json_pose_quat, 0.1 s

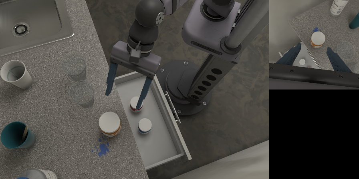R 218 600 588, -1 55 -83, 100 2 0, 92. Camera 110 804 1254, 13 -34 -93, -90 -43 3
{"arm": {"position": [0.218, 0.600, 0.588], "rotation": [0.204, -0.671, -0.684, -0.202], "gripper": 0.092}}

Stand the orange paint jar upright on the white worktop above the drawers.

{"done": true}
